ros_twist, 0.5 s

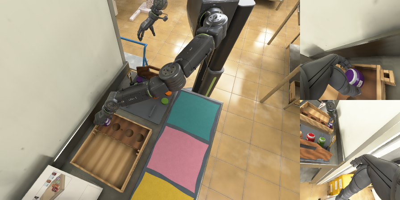R 378 -29 223, 0 0 -100, 92 39 0, 81, tips 13 -10 103, 18 89 104, 3 90 105, -11 90 102, -24 88 86. L 645 466 63, -2 -1 -100, -96 -29 3, 56, tips 13 -5 105, 20 -74 105, 5 -73 105, -9 -34 54, -18 -33 48. Base. Camera 382 839 857, 0 -53 -85, -100 5 -3

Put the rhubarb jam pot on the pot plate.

right_twist: {linear: {x: 0.000, y: 0.000, z: 0.000}, angular: {x: 0.00, y: 0.00, z: 0.00}}
right_gripper: {position: 0.081}
right_thumb: {thumb_x: 0.000, thumb_y: 0.000, thumb_z: 0.000}
right_index: {index_x: 0.000, index_y: 0.000, index_z: 0.000}
right_middle: {middle_x: 0.000, middle_y: 0.000, middle_z: 0.000}
right_ring: {ring_x: 0.000, ring_y: 0.000, ring_z: 0.000}
right_little: {little_x: 0.000, little_y: 0.000, little_z: 0.000}
left_twist: {linear: {x: -0.045, y: -0.056, z: 0.099}, angular: {x: 0.02, y: -0.05, z: 0.00}}
left_gripper: {position: 0.061}
left_thumb: {thumb_x: 0.000, thumb_y: 0.004, thumb_z: 0.000}
left_index: {index_x: 0.000, index_y: 0.004, index_z: 0.000}
left_middle: {middle_x: 0.000, middle_y: -0.004, middle_z: 0.000}
left_ring: {ring_x: 0.000, ring_y: 0.000, ring_z: 0.000}
left_little: {little_x: 0.002, little_y: 0.001, little_z: 0.003}
cmd_vel: {linear: {x: 0.000, y: 0.000}, angular: {z: 0.000}}
